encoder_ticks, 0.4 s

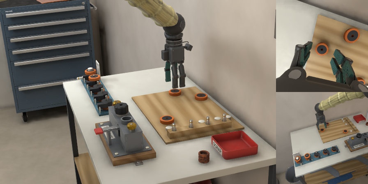R joints 99 6 40 58 -51 -56 38, 938 -42 66, 0 0 -100, -4 -100 0, 68. Torso joints 810. Camera 312 -1546 686, 28 88 -38, 95 -32 -6
3171,2122,2498,2712,1470,1413,2478,68,810

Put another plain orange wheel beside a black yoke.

3151,2112,2491,2694,1471,1417,2468,68,810
